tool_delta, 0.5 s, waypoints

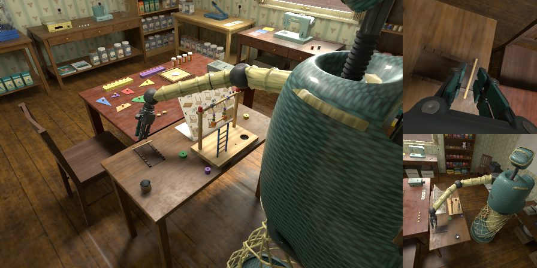R -334 874 1103, -32 91 -25, -66 -3 75, 26. Base. Camera 977, 0 62 79, 100 0 0

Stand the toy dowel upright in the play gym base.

R495516517502502506500 B500500500
